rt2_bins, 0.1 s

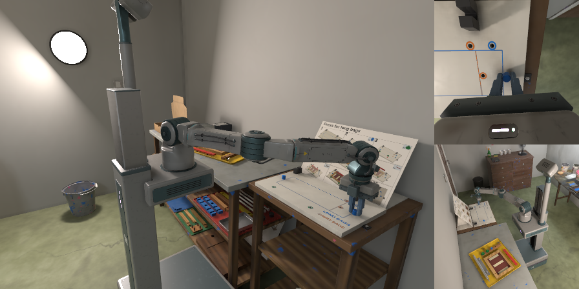R 466 -599 35, 8 -1 -100, 1 -100 1, 16. Base. Camera -377 -947 522, 54 79 -29, 82 -57 -1

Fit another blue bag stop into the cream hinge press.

0 128 128 128 128 128 128 184 128 128 128
